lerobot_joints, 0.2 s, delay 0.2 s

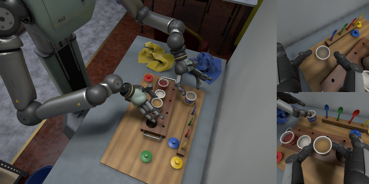R joints 20 24 -36 114 -45 -53 150, 554 8 924, 59 47 -66, 62 -78 -1, 44, tips 0 -32 145, 23 78 145, 0 30 146, -23 78 145. L joints 18 30 -15 105 -51 -44 147, 646 172 924, 67 -33 -66, -44 -90 0, 61, tips 0 40 145, 23 -103 129, 0 -38 147, -23 -103 129. Torso joints 778. Base. Camera 751 -401 1664, -33 46 -83, 81 59 1
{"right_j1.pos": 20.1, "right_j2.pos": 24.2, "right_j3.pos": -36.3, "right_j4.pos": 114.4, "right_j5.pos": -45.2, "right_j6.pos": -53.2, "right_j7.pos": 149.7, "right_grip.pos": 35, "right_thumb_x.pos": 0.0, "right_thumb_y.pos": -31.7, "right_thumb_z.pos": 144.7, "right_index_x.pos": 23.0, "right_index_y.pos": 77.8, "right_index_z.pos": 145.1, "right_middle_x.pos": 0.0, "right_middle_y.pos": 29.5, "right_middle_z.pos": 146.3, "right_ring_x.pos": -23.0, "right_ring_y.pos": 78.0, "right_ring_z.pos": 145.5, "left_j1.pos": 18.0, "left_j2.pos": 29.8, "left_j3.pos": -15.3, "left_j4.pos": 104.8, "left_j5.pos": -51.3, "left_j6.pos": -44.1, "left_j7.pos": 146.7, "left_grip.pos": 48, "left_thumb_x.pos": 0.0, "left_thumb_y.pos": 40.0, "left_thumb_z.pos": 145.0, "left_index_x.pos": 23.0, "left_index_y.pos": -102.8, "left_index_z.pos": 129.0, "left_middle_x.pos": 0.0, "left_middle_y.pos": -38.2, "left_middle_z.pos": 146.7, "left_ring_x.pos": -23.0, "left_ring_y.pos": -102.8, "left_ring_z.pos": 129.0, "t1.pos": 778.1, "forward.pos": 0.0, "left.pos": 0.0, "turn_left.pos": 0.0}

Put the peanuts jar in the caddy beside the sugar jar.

{"right_j1.pos": 18.2, "right_j2.pos": 25.2, "right_j3.pos": -38.1, "right_j4.pos": 112.5, "right_j5.pos": -38.2, "right_j6.pos": -51.1, "right_j7.pos": 143.8, "right_grip.pos": 23, "right_thumb_x.pos": 0.0, "right_thumb_y.pos": -18.3, "right_thumb_z.pos": 141.7, "right_index_x.pos": 23.0, "right_index_y.pos": 77.7, "right_index_z.pos": 145.2, "right_middle_x.pos": 0.0, "right_middle_y.pos": 10.3, "right_middle_z.pos": 140.6, "right_ring_x.pos": -23.0, "right_ring_y.pos": 78.0, "right_ring_z.pos": 145.5, "left_j1.pos": 18.0, "left_j2.pos": 29.9, "left_j3.pos": -15.3, "left_j4.pos": 104.8, "left_j5.pos": -51.3, "left_j6.pos": -44.1, "left_j7.pos": 146.7, "left_grip.pos": 48, "left_thumb_x.pos": 0.0, "left_thumb_y.pos": 40.4, "left_thumb_z.pos": 145.0, "left_index_x.pos": 23.0, "left_index_y.pos": -102.8, "left_index_z.pos": 129.2, "left_middle_x.pos": 0.0, "left_middle_y.pos": -38.2, "left_middle_z.pos": 146.7, "left_ring_x.pos": -23.0, "left_ring_y.pos": -102.9, "left_ring_z.pos": 129.2, "t1.pos": 778.2, "forward.pos": -0.2, "left.pos": -0.2, "turn_left.pos": 0.0}
